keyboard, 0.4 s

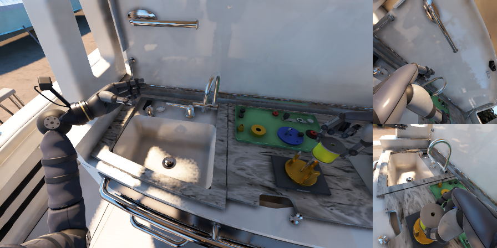R 396 366 273, -35 90 -24, -55 0 84, 30, tips 14 16 124, 15 78 125, 6 45 63, -10 43 56, -22 42 51. L -145 285 410, 100 -7 2, 1 -7 -100, 96, tips 15 12 123, 21 -106 124, 4 -106 125, -13 -107 122, -28 -104 102. Base. Camera 541, 0 72 70, 100 0 0

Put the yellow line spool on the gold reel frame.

R> a3 f4 w2 q1 x15
